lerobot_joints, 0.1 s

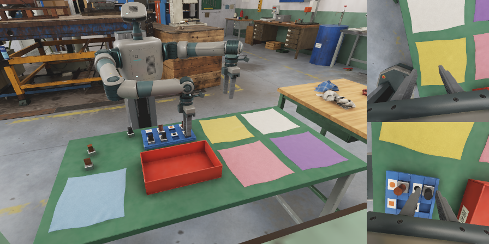R joints 84 10 -85 76 -97 92 -11, 667 14 53, -1 0 -100, 97 -22 0, 44. L joints 94 48 -82 95 94 -101 -56, 632 312 187, 0 0 -100, 97 -24 0, 63. Torso joints 637. Base. Camera 1463 -445 653, -76 41 -51, 49 87 -3
{"right_j1.pos": 83.6, "right_j2.pos": 9.9, "right_j3.pos": -85.2, "right_j4.pos": 76.2, "right_j5.pos": -97.0, "right_j6.pos": 92.1, "right_j7.pos": -11.3, "right_grip.pos": 35, "left_j1.pos": 94.4, "left_j2.pos": 47.8, "left_j3.pos": -81.7, "left_j4.pos": 95.1, "left_j5.pos": 94.0, "left_j6.pos": -100.9, "left_j7.pos": -56.2, "left_grip.pos": 49, "t1.pos": 636.8, "forward.pos": 0.0, "left.pos": 0.0, "turn_left.pos": 0.0}

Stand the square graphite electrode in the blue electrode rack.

{"right_j1.pos": 85.5, "right_j2.pos": 9.9, "right_j3.pos": -84.3, "right_j4.pos": 76.3, "right_j5.pos": -95.5, "right_j6.pos": 93.8, "right_j7.pos": -11.1, "right_grip.pos": 35, "left_j1.pos": 94.4, "left_j2.pos": 47.8, "left_j3.pos": -81.7, "left_j4.pos": 95.1, "left_j5.pos": 94.0, "left_j6.pos": -100.9, "left_j7.pos": -56.2, "left_grip.pos": 49, "t1.pos": 636.8, "forward.pos": 0.0, "left.pos": 0.0, "turn_left.pos": 0.0}
